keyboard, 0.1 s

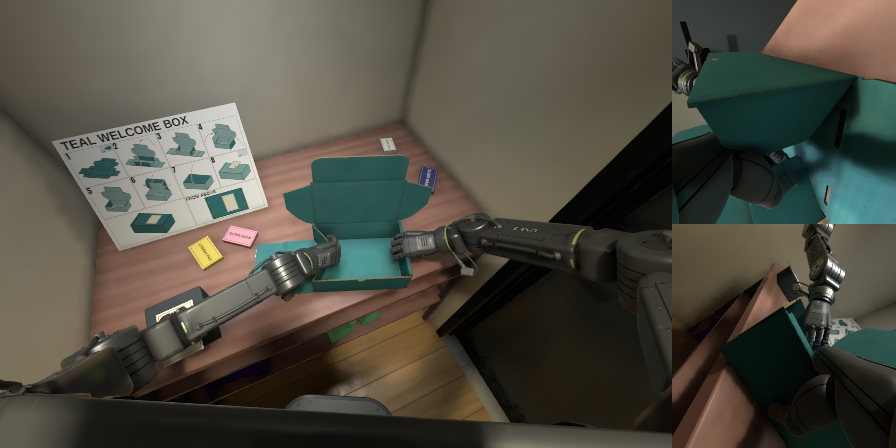R 171 660 368, -23 93 29, -97 -21 -12, 4, tips 14 32 103, 19 48 104, 4 49 104, -10 50 101, -23 53 91. L -29 654 389, -9 60 80, -99 -11 -3, 0, tips 16 -38 102, 18 -50 105, 3 -44 103, -10 -40 100, -23 -45 92. Base. Head 3 54. Camera 1505, 0 81 58, 100 0 0

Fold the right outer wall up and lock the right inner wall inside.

R> j1 x4 thumb 0 1 -1 ring 0 -1 0
